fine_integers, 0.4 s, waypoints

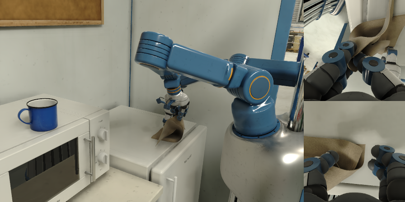R 527 254 893, 12 13 -98, 78 -63 2, 53, tips 0 -38 116, 15 37 117, -15 37 118. L 335 277 1006, 14 -34 -93, 74 66 -13, 0, tips 0 4 116, 19 -5 118, -17 -9 120. Camera -715 722 1426, 91 -27 -31, -27 -96 5
52699,25370,89313,-27699,-13215,-2566,5252,0,-3837,11584,1530,3694,11716,-1503,3654,11777,33459,27695,100590,11277,26177,-3783,0,0,432,11590,1909,-497,11812,-1708,-890,11995

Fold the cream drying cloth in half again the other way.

52494,25536,87165,-27724,-13150,-2526,5237,0,-3824,11578,1530,3706,11710,-1504,3666,11771,33683,27544,100329,11278,26172,-3781,0,0,-1157,10352,1502,697,11069,-1494,631,11046
